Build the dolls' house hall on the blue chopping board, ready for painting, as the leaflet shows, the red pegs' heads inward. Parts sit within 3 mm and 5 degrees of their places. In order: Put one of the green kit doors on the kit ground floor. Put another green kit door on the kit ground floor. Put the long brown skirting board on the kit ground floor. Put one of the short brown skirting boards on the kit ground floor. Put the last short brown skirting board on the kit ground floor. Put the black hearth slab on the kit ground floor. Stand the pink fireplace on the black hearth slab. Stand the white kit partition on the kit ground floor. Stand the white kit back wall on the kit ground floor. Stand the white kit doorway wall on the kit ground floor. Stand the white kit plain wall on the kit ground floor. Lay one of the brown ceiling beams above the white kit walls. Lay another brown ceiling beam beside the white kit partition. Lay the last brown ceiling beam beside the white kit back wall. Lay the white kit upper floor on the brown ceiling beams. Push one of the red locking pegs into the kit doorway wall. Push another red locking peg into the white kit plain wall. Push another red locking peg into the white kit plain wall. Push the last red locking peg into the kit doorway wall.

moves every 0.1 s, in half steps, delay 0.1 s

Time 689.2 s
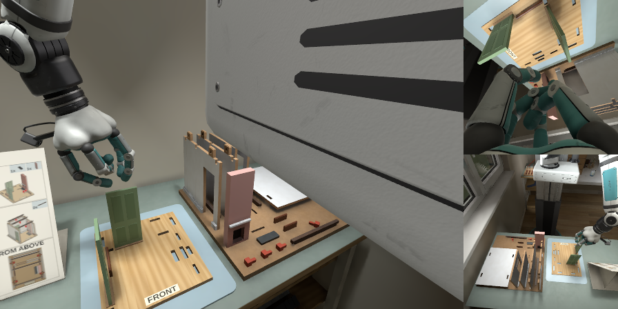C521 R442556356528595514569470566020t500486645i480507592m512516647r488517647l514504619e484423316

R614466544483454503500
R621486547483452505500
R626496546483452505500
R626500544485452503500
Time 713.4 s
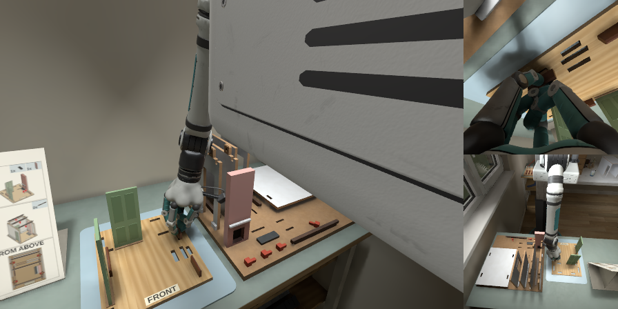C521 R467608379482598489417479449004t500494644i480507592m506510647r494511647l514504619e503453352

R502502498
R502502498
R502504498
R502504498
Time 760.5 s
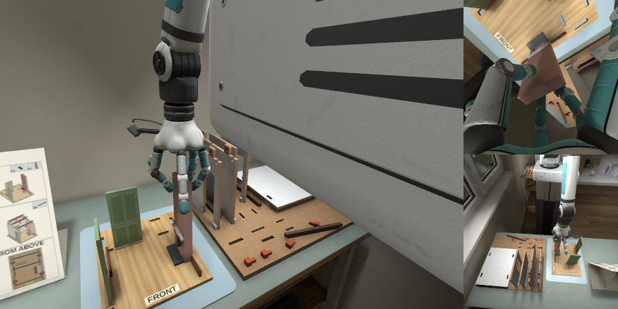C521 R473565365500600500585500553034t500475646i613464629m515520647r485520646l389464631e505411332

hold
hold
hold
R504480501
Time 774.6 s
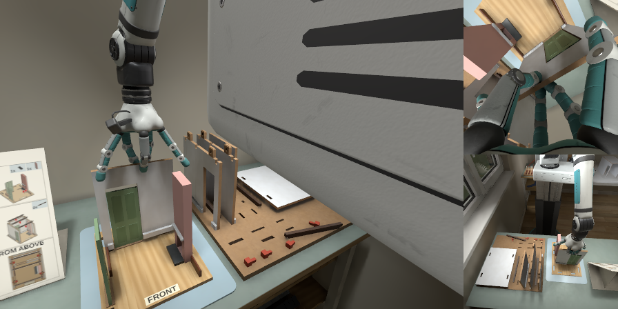C521 R447560376499600498449501586005t500489646i589471645m506508646r494508646l403468642e497420332

R502502500t502525482
R502502500t502525482
R502502498t502525482
R502502498t502525482
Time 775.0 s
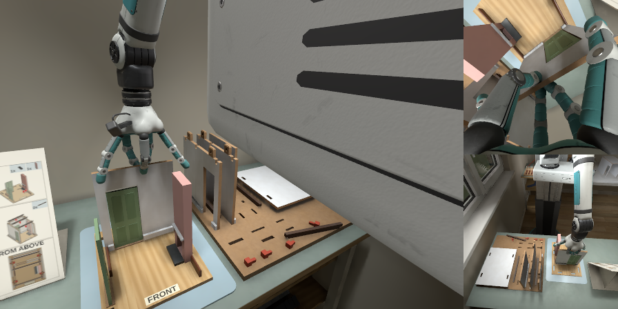C521 R447561376499600498449501586005t500489646i589471645m506508646r494508646l403468642e497421333

R502502498t502525482
R502502500t502525481
Rt502525481
R504498499t502525481r510480484
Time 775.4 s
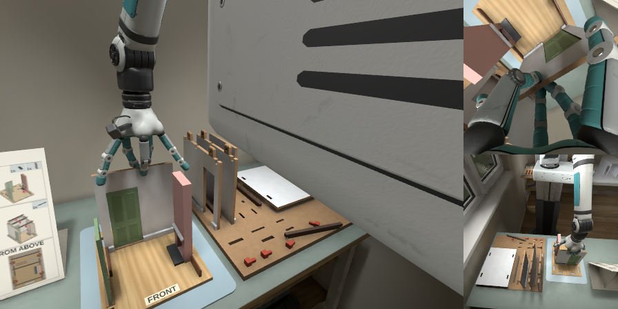C521 R447562377499600498449501586005t500489646i589471645m506508646r494508646l403468642e497422333

Rt502525482
Rt502525482
Rt501519487m492484489r508485489
Rt500507496m497494497r503495497l499500500
Rt500499500m500501500r499500500
hold
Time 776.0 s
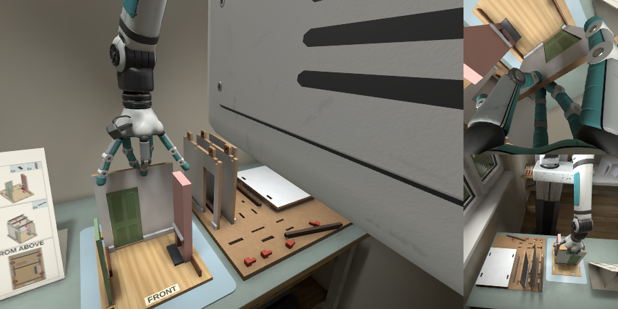C521 R447562376499600498449501586006t500488647i589471645m506508647r494509647l402468642e497422333

Rt500500499m500500499r500500499
Rt500500499m501500499r500500499l501500501
Rt500498499m502502499r499502499l500500501
Rt500494500i508497496m505506500r496506500l495498497
Rt500493500i515495491m505508500r495507500l493498494
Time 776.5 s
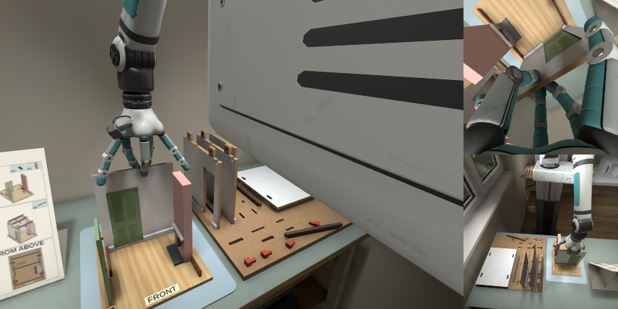C521 R447563376499600498449501586012t500485646i590471645m508511646r492511646l402468641e497422333

Rt500496500i517494489m503505500r497504500l489497491
Rt500499500i512496491
Ri509497492m500500501r500500501l492498493
Ri506498495l495498496
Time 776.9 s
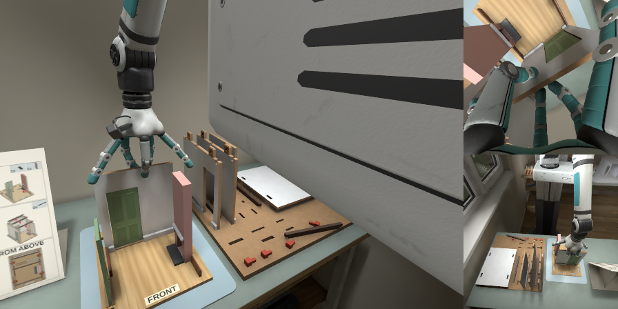C521 R447563376499600498449501586024t500480646i606466635m512516646r489516646l393465634e497422333

hold
Ri502499498
hold
hold
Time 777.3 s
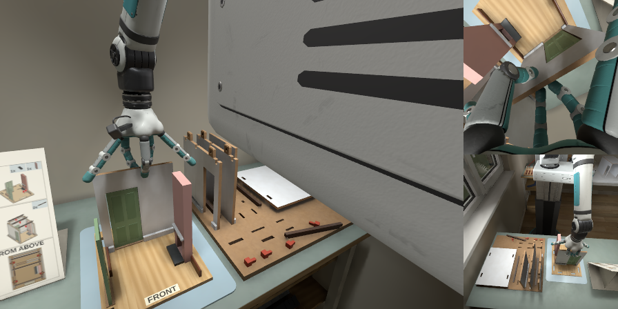C521 R447563376499600498449501586024t500480646i612463630m512516647r489516647l387463629e497422333

hold
hold
Rl500500499
R502494498
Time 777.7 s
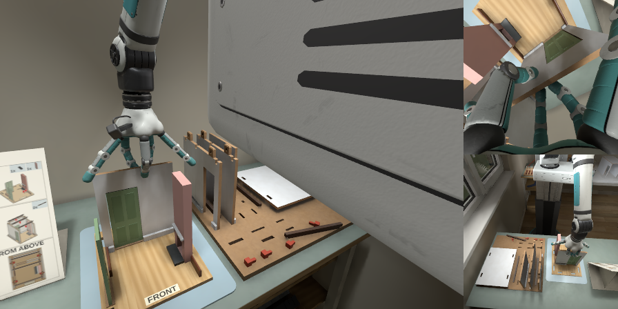C521 R447563376499600498449501586023t500480646i612463629m512516647r489516647l388463630e497422333

R502480498l499500499
R506464503500502500500
R512448512500508500500l498499498
R526442525498520498500l496499496
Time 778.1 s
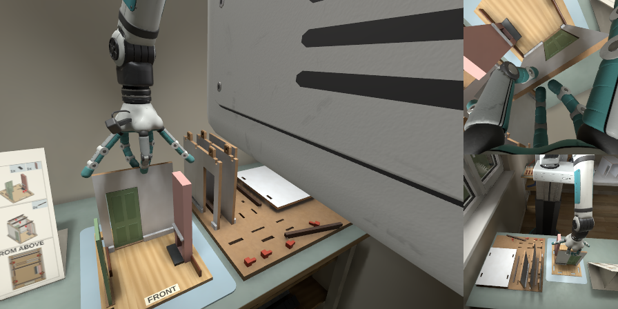C521 R447559377499600498449501586023t500480646i612463629m512516647r489516647l390464632e498419332

R544448549498538498500
R562462573500556500500
R574478591500568500500
R581488599500574498500
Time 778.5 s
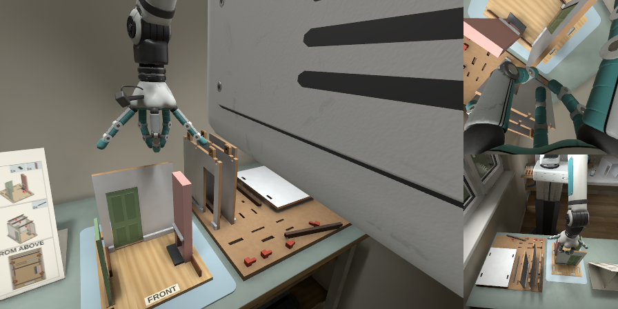C521 R455548387499600498475502597023t500480646i612463629m512516647r489516647l389464631e505414335

R583492601500576498500
R583492601502576498500
R583494599502576498500
R581496599502576498500
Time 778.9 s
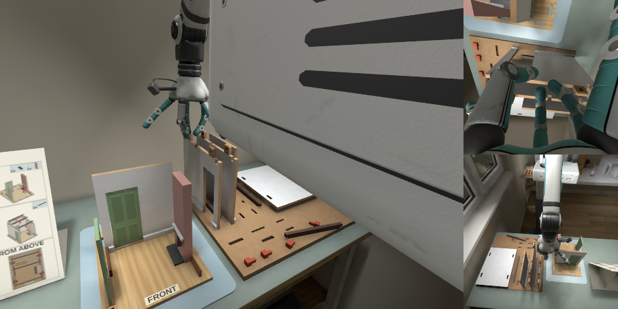C521 R472547409499600498531502595023t500480646i612463629m512516647r489516647l389464631e515417345

R580502596502572498500
R571512587502564498500
R555526565502550498500
R537538542502534500500
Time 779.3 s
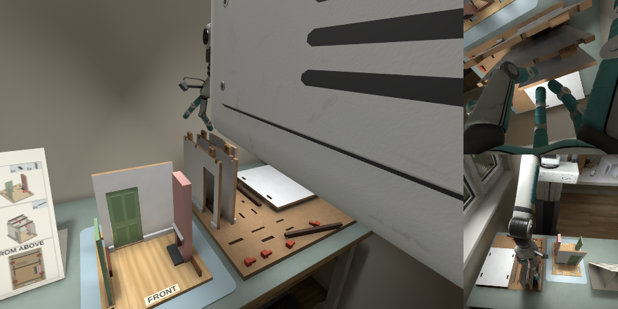C521 R489547431500600499576501565023t500480646i612463629m512516647r489516647l389464631e523426354

R519540520502516500500
R505534505
R500518498500500500500
hold
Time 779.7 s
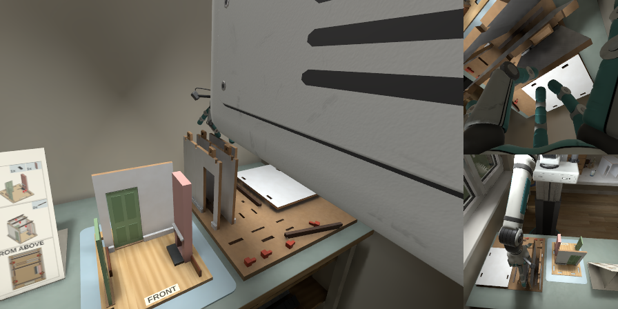C521 R494556437500600500585500553023t500480646i612463629m512516647r489516647l389464631e524435359

hold
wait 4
R500500498
hold
hold
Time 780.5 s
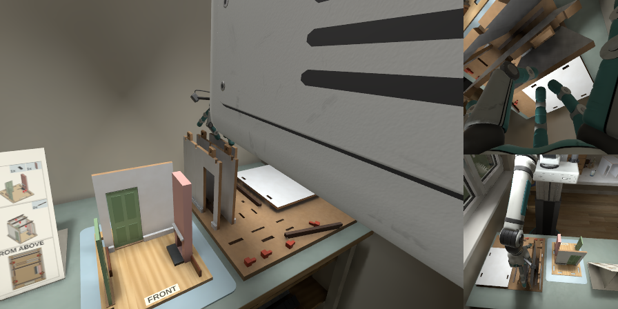C521 R493557437500600500585501553023t500480646i612463629m512516647r489516647l389464631e524435359

hold
R502508498
R502518498
R500522498
R500518500
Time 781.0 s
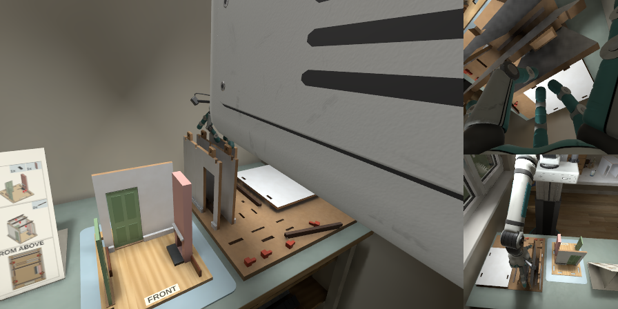C521 R493560437500600499585501553023t500480646i612463629m512516647r489516647l389464631e524438359

R500512498
hold
hold
hold
Rt500503501m497497500r502497500l498499498
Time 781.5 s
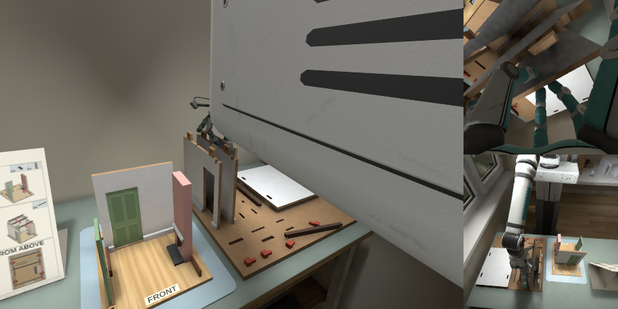C521 R493562437500600500585501553023t500480646i612463629m512516647r489516647l389464631e524439360

Rt500504501m497495500r503495500
Rt500505500m496495500r503495500
Rt500506499m496495499r504495499
Rt500506499m496495499r504495499
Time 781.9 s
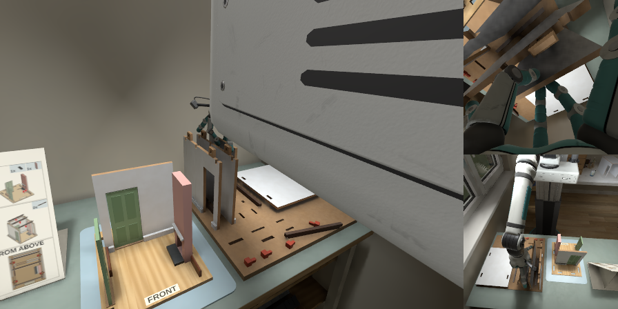C521 R493562437500600500585501553011t500486647i612463629m508511647r492511647l388464630e524439360

Rt500505500m497495500r504495500
Rt500501499m499499499r501499499
Rt500510494i498501502m494492494r506492494l501500500
Rt500520486i495502504m489485487r511485487l503501503
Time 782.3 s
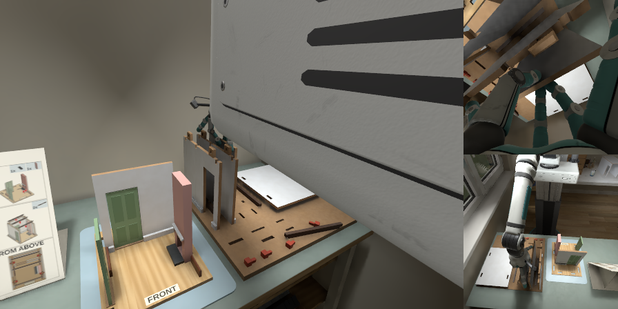C521 R493562437500600500585501553008t500487647i612463629m507510648r493509648l388464630e524439360

Rt500525481i494502505m486481483r514481483l506502505
Ri494502505m487482484l506502505
Ri494502505m487482485l506502504
Rt500524483i494502505l506502504
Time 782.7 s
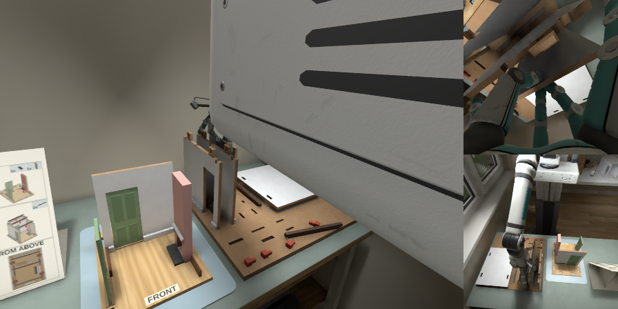C521 R493562437500600500585501553005t500489646i606465635m506508646r494508646l395466636e524439360

Ri494502504l505502503
Ri494502504l506502504
Ri494502504l507502504
Ri493502504
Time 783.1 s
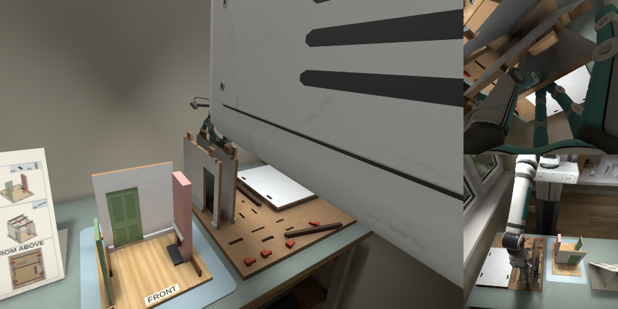C521 R493562437500600500585501553005t500489646i599468640m506508646r494508646l403468641e524439360

R502494500i493502504l504501502
Ri494502503l504501502
R502494498
hold
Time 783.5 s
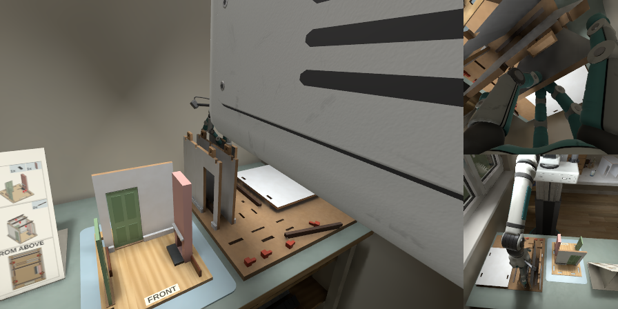C521 R493562437500600500585501553005t500489646i591470644m506508646r494508646l408470644e524439360

Ri498501501l502501501
R502494498
R502482498
R502464498
R502438498
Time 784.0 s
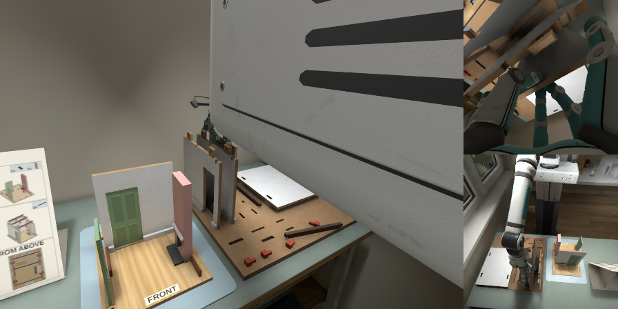C521 R493561437500600500585501553005t500489646i589471645m506508646r494508646l410471645e524438360

R502416498
R502394498
R502378498
R503368496
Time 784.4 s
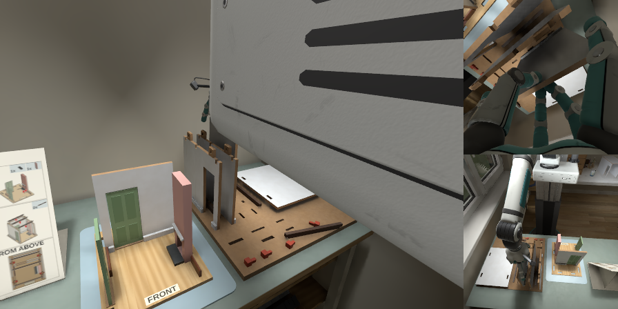C521 R493544437499600500585500553005t500489646i589471645m506508646r494508646l411471645e525427356

R499364496
R494364491500496500500
R488366486500492500500
R480378478498490500500
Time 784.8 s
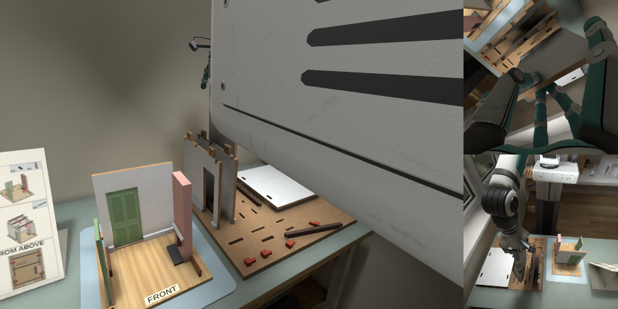C521 R492515436499600500584500554005t500489646i589471645m506508646r494508646l411471645e528413348

R469394470498486500500
R458424462500480500500
R452452454500476500500r512481485
R441480444500470500500
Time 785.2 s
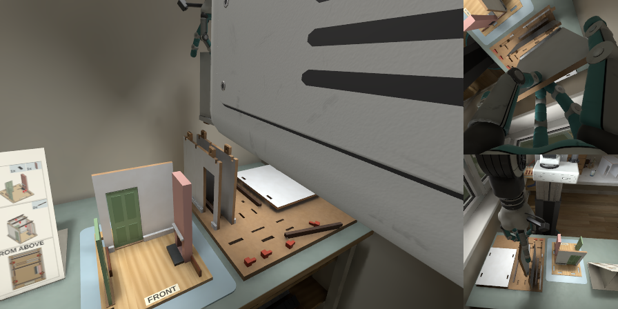C521 R484492429500600500576500565005t500489646i589471645m506508646r494508646l411471645e527402338

R429498436500460500500
R416514427500444500500
R407524421500430500500
R407532423500424500500
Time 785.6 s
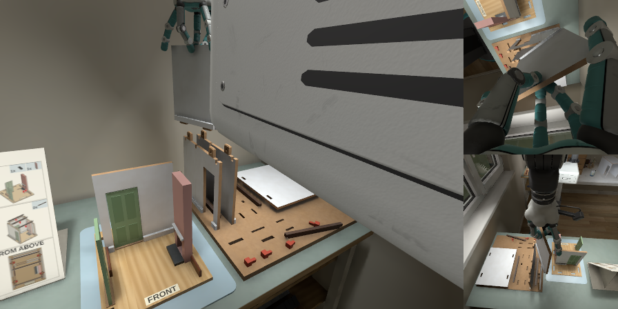C521 R470492416500600500555500584005t500489646i589471645m506508646r494508646l411471645e522400333

R411538430498420502500
R418548436498420502500
R426558441500422502500
R432578449500430502500
